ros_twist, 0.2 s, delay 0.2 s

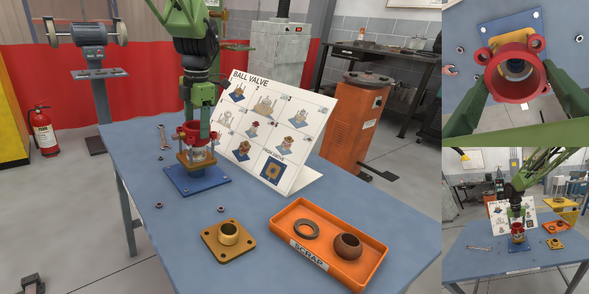R 956 168 160, 0 0 -100, -50 -87 0, 80. Base. Camera 394 -186 466, 79 39 -48, 46 -89 5

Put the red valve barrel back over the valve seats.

twist: {linear: {x: 0.001, y: -0.005, z: -0.026}, angular: {x: 0.00, y: 0.00, z: 0.00}}
gripper: {position: 0.070}
cmd_vel: {linear: {x: 0.000, y: 0.000}, angular: {z: 0.00}}
